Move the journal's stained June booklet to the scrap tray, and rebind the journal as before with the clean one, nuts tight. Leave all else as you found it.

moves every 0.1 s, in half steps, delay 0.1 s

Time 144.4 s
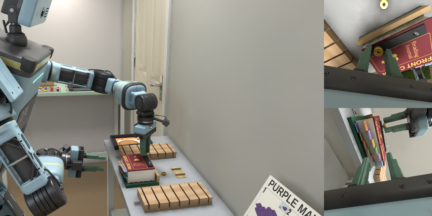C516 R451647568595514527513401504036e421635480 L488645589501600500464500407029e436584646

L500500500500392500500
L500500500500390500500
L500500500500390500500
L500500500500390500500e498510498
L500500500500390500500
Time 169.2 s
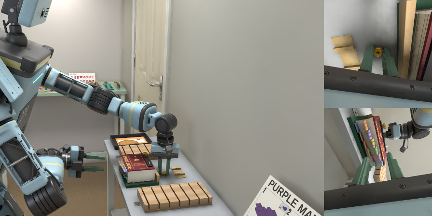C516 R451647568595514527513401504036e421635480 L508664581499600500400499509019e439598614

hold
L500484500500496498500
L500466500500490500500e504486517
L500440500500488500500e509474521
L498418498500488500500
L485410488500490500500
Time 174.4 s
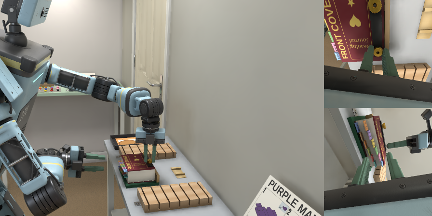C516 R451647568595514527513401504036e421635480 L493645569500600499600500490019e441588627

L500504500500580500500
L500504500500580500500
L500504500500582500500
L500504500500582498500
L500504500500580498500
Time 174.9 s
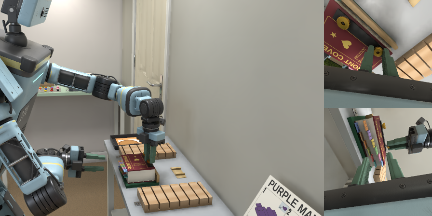C516 R451647568595514527513401504036e421635480 L494645569500600499566500424019e442587628

L500504500500580500500
L498504500500580500500
L498504500498582500500
L500502500500582500500
L500504500500580500500
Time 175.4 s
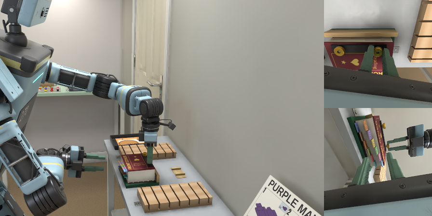C516 R451647568595514527513401504036e421635480 L494645569500600499496499400019e442585628

L500504500500580498500
L500504502500566498500
L500504502500534500500
hold
hold
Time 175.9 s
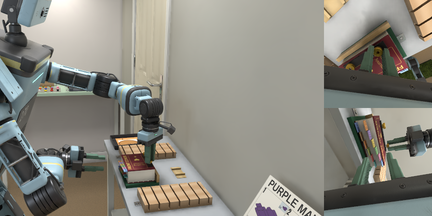C516 R451647568595514527513401504036e421635480 L494645569500600499446499416019e442584628

L500500500500500500500
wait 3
L500502500500492500510
L498502502500478500500
L498502500500442502500
L500502500500408502500
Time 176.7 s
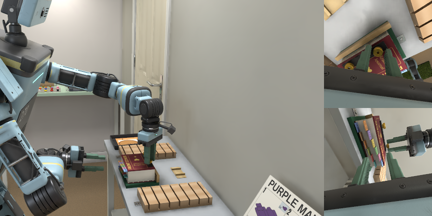C516 R451647568595514527513401504036e421635480 L493646569500600499453499412029e442585628

L500502500500392500500
L500500500500388500500e498508500
L500500500500388502500
L500498500500388502500
L500500500500388502500
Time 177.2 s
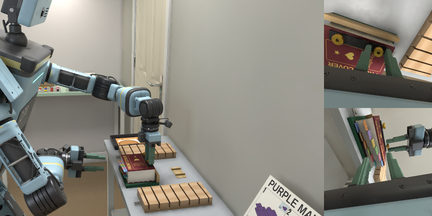C516 R451647568595514527513401504036e421635480 L493646570500600498545499411029e441588628

L500502500500390500500
L500502500500390500500e499510496
L500500500500388502500
L500500500500388502500
L500502500500388502500
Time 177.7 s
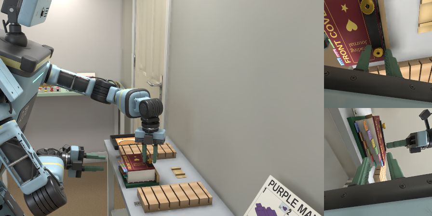C516 R451647568595514527513401504036e421635480 L493646570500600498600500494029e440591627

L500500500500388502500
L500500500500390502500e497512494
L500500500500390500500
L500500500500388500500
L500500498500388502500
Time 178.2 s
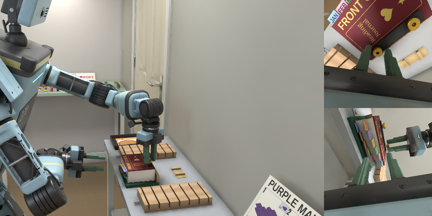C516 R451647568595514527513401504036e421635480 L494646570500600499555501583029e439596625

L500500500500388502500
L500500500500388500500e495516491
L498502500500390500500
L500500500500390502500
L500500500500388502500
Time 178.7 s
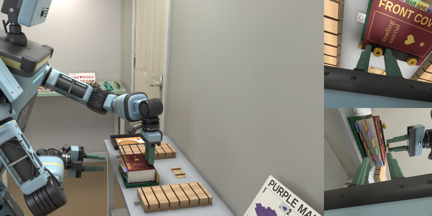C516 R451647568595514527513401504036e421635480 L493646570501600499456501590029e437601623

L500500500500388500500e492518485
L500502500500388500500
L500500500500390500500
L500502500500396502500
L500500498500434500500e497510492
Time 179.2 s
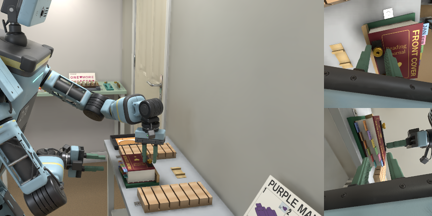C516 R451647568595514527513401504036e421635480 L493646570500600499400500507029e434607618

L500500500
hold
hold
L502498500500500500500
L502496502500502500471
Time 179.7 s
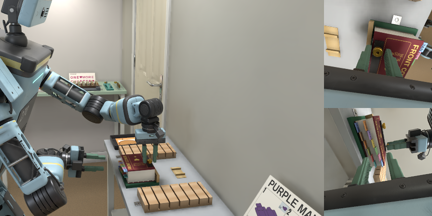C516 R451647568595514527513401504036e421635480 L493646570500600499403500478029e434608617

L502496500500512500500
L500500500500528500500
L500500500500562500500
L500500500500594500500
L500500500500608500500
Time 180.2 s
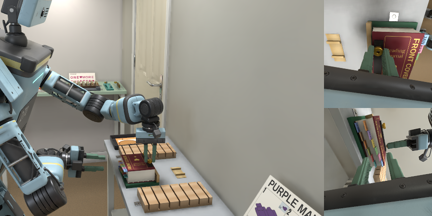C516 R451647568595514527513401504036e421635480 L494645570500600499400500502019e434607618

L500500500500610500500e510476519
L500500500500612500500
L500500500500612498500
L500500500500610498500
L500500502500610500500
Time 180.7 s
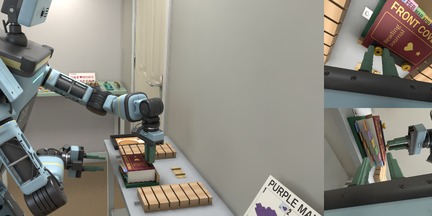C516 R451647568595514527513401504036e421635480 L494645570500600498450501587019e437601622

L500500502500612500500e509476511
L500500502500612498500
L500500502500612498500
L500500502502612498500
L500500502502612498500
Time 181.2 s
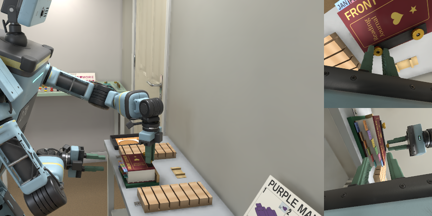C516 R451647568595514527513401504036e421635480 L494645570500600498550502587019e439596625

L500502502500610498500
L500502502500610500500e507478507
L502502502502612498500
L502502502502612498500
L502502502500610498500
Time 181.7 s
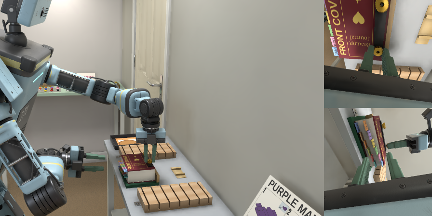C516 R451647568595514527513401504036e421635480 L494645569500600498600500500019e440591627

L500502502500610498500
L500502502500612498500
L502502502500612498500
L502502502500612498500e505482505
L502502502500612498500
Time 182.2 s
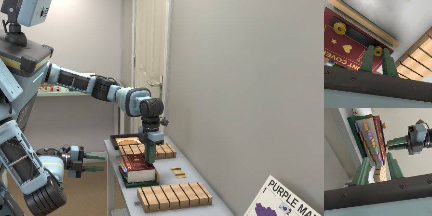C516 R451647568595514527513401504036e421635480 L494645570500600499551499414019e441588627

L500502500500612498500
L500502500500612498500
L500502500500602498510
L502502500500556498500
L502500500500502500500
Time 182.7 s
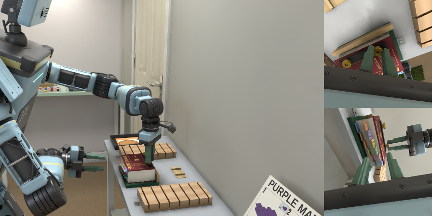C516 R451647568595514527513401504036e421635480 L493645570500600499453499412024e442585628

L500498500500448500500
L498500498500410500500e500504500
L500500498500394502500
L500498500500392502500
L500500500500390500500
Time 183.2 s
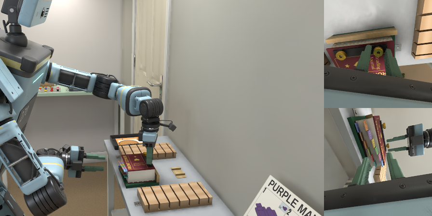C516 R451648568595514527513401504036e421635480 L494646570500600499491499400029e442586628

L500502500500390500500
L500500500500390502500e496508498
L500500500500390502500
L500500498500392500500
L498502500500392500500
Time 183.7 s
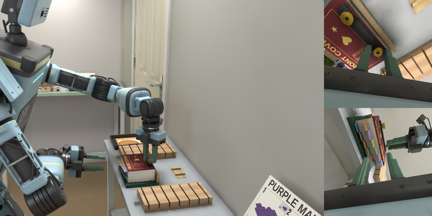C516 R451647568595514527513401504036e421635480 L494645570500600499586499449029e441589627

L500500500500390502500
L500500500500390502500e497510496
L500500500500390502500
L500500500500390500500
L500502500500392500500
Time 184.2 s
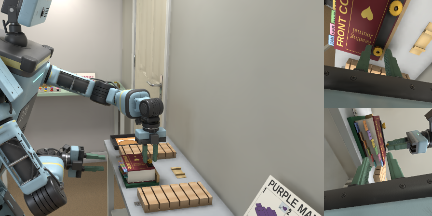C516 R451647568595514527513401504036e421635480 L494645570500600499588501547029e440593626

L500500500500392500500
L500500500500390502500e495514493
L500500500500390502500
L500500500500390502500
L500502500500392500500
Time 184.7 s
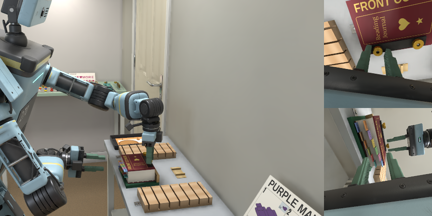C516 R451647568595514527513401504036e421635480 L494645570500600499505501600029e438598624

L500500500500392500500e493516491
L500500498500390500500
L500500500500390502500
L500502500500390502500
L500500500500390500500e492518487
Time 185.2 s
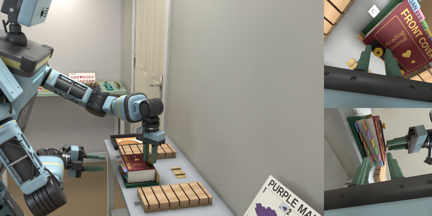C516 R451647568595514527513401504036e421635480 L494645570500600499417501556029e436603621

L500500500500400500500
L500500500500438500500
L500500500500476500500
hold
hold
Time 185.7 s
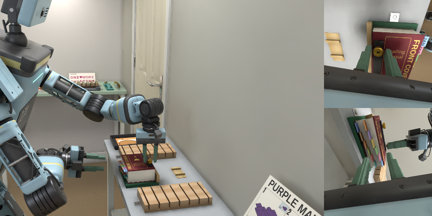C516 R451647568595514527513401504036e421635480 L494645570500600498401500490029e434607618

L500500500500514500471
L500500500500530500500
L500500500500562500500
L500500500500594498500
L500500500500608498500e512476520
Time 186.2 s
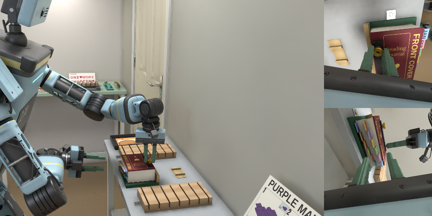C516 R451647568595514527513401504036e421635480 L494645570500600499400500506019e435606619

L500500500500610500500
L500500500500612500500
L500500500500612498500
L500500500500612498500
L500500500500610498500
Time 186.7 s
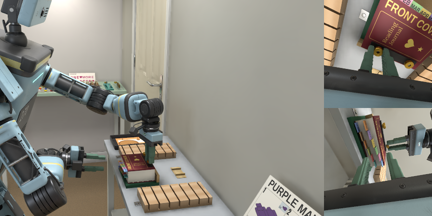C516 R451647568595514527513401504036e421635480 L494645570500600499462501592019e437600623

L500500500500610500500e509476511
L500500500500612500500
L500500500500612500500
L500500500500612498500
L500500500500612498500
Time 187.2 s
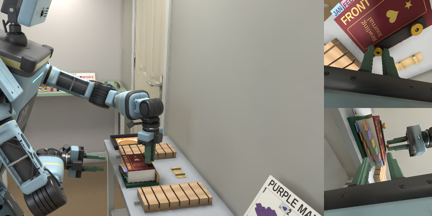C516 R451647568595514527513401504036e421635480 L494646570500600499561501580019e439595625

L500500502500610498500
L502500502500610498500e507480507
L502500502500612498500
L500500502500612498500
L500500500500610498500
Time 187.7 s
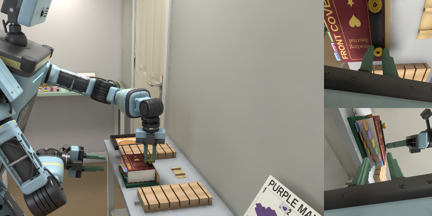C516 R451647568595514527513401504036e421635480 L494646570500600498599500488019e440591627

L500500500502612498500
L502500500500612498500
L500502500500612498500e505482505
L500502502500612498500
L500502502500612498500
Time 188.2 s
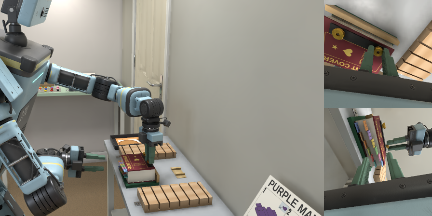C516 R451647568595514527513401504036e421635480 L494646570500600499539499408019e441587628

L500502500500610500500
L500502500500610500500
L500502500500604498510
L500502500500558498500
L500500500500502500500
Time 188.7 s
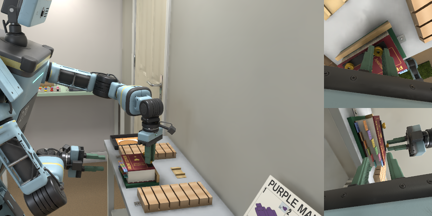C516 R451647568595514527513401504036e421635480 L494646570500600499442499418022e442585628

L500498500500448502500e500498500
L500500500500408502500
L502500500500390500500
L500500498500388500500
L500500498500390500500e498508500
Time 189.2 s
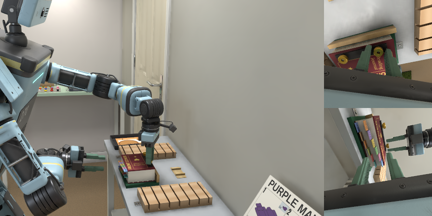C516 R451647568595514527513401504036e421635480 L494646570500600499490499401029e442586628

L500500500500390502500
L500500502500388502500
L500500500500388500500
L500500500500388500500
L500500500500388502500e497510496
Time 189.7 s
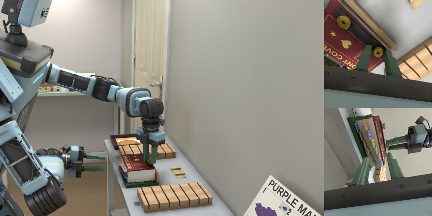C516 R451647568595514527513401504036e421635480 L494646570500600499581499441029e441589628

L500500500500388502500
L500500500500390502500
L498502500500390500500
L500500500500388500500e497512496
L500502500500388502500
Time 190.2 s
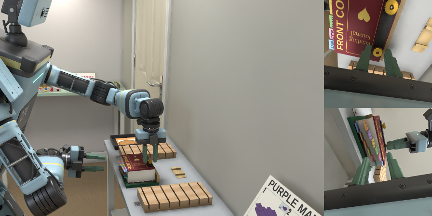C516 R451648568595514527513401504036e421635480 L494646570500600499592500540029e440593626

L502500500500388502500
L500502500500388502500
L500500500500388500500
L498500500500390500500e495514493
L500500500500390500500
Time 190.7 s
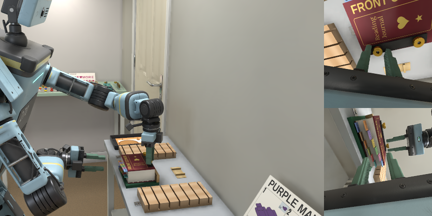C516 R451647568595514527513401504036e421635480 L494646570500600499511501599029e438598624

L500500500500388502500
L498502500500388502500
L500500498500388500500
L500500498500388500500e494516487
L500500500500390500500
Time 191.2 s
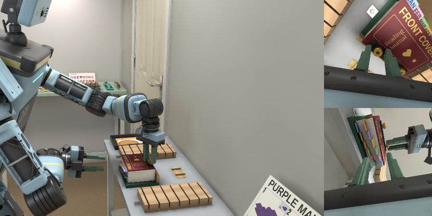C516 R451648568595514527513401504036e421635480 L494646570500600499420501559029e436603621

L502498500500398500500
L500500500500434502500
hold
hold
hold
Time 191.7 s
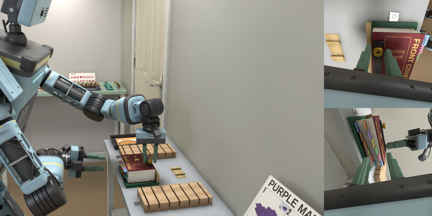C516 R451647568595514527513401504036e421635480 L494646570500600499400499493029e434606618

L500500500500512498471
L500500500500530498500
L500500500500562500500
L500500500500592500500
L500500500500608500500e512476520
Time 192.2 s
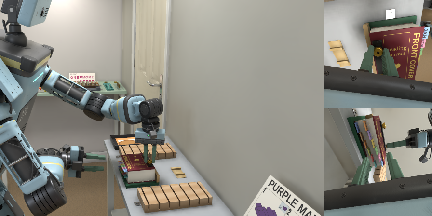C516 R451647568595514527513401504036e421635480 L494646570500600499402500517019e435605619

L500500500500612500500
L500500500500610500500
L500500500500610498500
L500500500500612498500
L500500500500612500500e508478513
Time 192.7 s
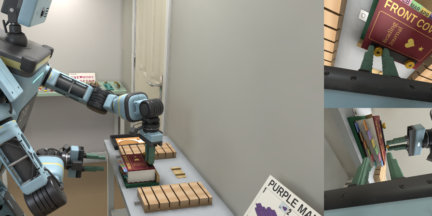C516 R451647568595514527513401504036e421635480 L494646570500600499464501593019e437600623

L500500500500610500500
L500500500500610498500
L500500500500612498500
L500500500500612500500
L500500502500610500500e505478507
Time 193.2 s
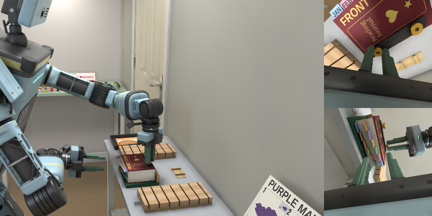C516 R451647568595514527513401504036e421635480 L494646570500600499562501578019e439595626

L500500502500610498500
L500500502500610498500
L500500500500612498500
L502500500500612498500
L502500502500610498500
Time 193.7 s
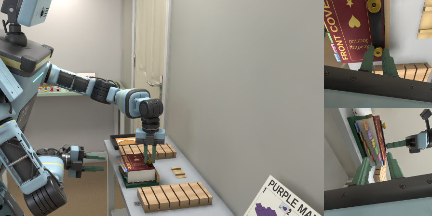C516 R451648568595514527513401504036e421635480 L493646570500600499599500486019e440591627

L502500502500610498500e505482505
L500500500500610498500
L500500500500612498500
L500500500500612498500
L500500500500610498500
